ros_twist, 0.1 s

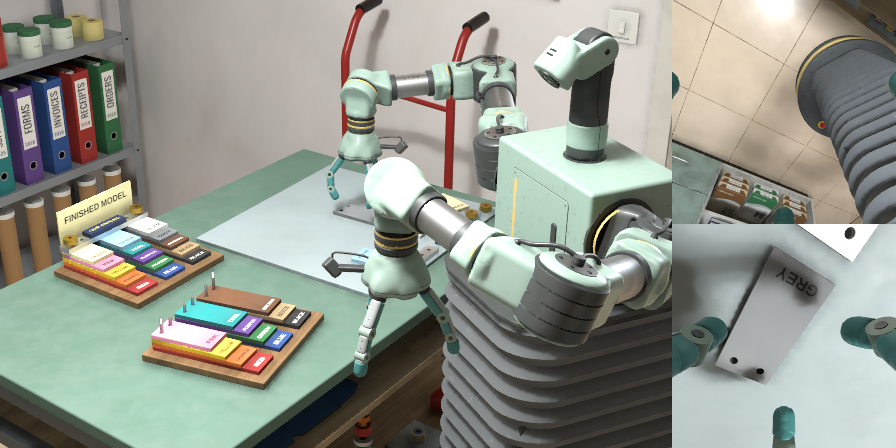R 142 -648 906, 5 3 -100, 84 54 5, 86, tips 0 -51 147, 44 25 146, -44 25 146. L 427 150 1049, 0 0 -100, 0 -100 0, 142, tips 0 82 147, 71 -41 147, -71 -41 147. Base. Camera 976 1303 1840, -33 -84 -43, -93 38 -1

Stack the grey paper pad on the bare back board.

right_twist: {linear: {x: 0.003, y: 0.001, z: -0.058}, angular: {x: 0.00, y: 0.00, z: 0.00}}
right_gripper: {position: 0.086}
right_thumb: {thumb_x: 0.000, thumb_y: 0.000, thumb_z: 0.000}
right_index: {index_x: 0.000, index_y: 0.000, index_z: 0.000}
right_middle: {middle_x: 0.000, middle_y: 0.000, middle_z: 0.000}
left_twist: {linear: {x: 0.000, y: 0.000, z: 0.000}, angular: {x: 0.00, y: 0.00, z: 0.00}}
left_gripper: {position: 0.142}
left_thumb: {thumb_x: 0.000, thumb_y: 0.000, thumb_z: 0.000}
left_index: {index_x: 0.000, index_y: 0.000, index_z: 0.000}
left_middle: {middle_x: 0.000, middle_y: 0.000, middle_z: 0.000}
cmd_vel: {linear: {x: 0.000, y: 0.000}, angular: {z: 0.00}}
